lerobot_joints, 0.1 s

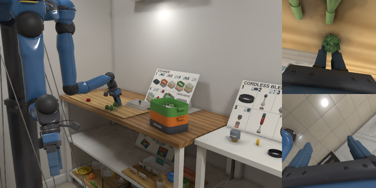R joints 57 -7 118 0 -92 105, 288 -535 84, 19 -29 -94, 27 -90 33, 94. L joints 51 -4 106 2 -82 -5, 339 527 29, 24 25 -94, -72 69 0, 18. Torso joints 790. Base. Camera 629 -1308 530, -6 97 -22, 100 7 0
{"right_j1.pos": 57.2, "right_j2.pos": -6.5, "right_j3.pos": 118.4, "right_j4.pos": 0.4, "right_j5.pos": -91.6, "right_j6.pos": 105.1, "right_grip.pos": 100, "left_j1.pos": 51.1, "left_j2.pos": -4.2, "left_j3.pos": 106.0, "left_j4.pos": 1.7, "left_j5.pos": -81.8, "left_j6.pos": -4.9, "left_grip.pos": 19, "t1.pos": 790.1, "forward.pos": 0.0, "left.pos": 0.0, "turn_left.pos": 0.0}

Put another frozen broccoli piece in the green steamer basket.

{"right_j1.pos": 57.2, "right_j2.pos": -6.5, "right_j3.pos": 118.4, "right_j4.pos": 0.4, "right_j5.pos": -91.6, "right_j6.pos": 105.1, "right_grip.pos": 100, "left_j1.pos": 51.1, "left_j2.pos": -4.2, "left_j3.pos": 106.0, "left_j4.pos": 1.7, "left_j5.pos": -81.7, "left_j6.pos": -4.9, "left_grip.pos": 0, "t1.pos": 790.1, "forward.pos": 0.0, "left.pos": 0.0, "turn_left.pos": 0.0}
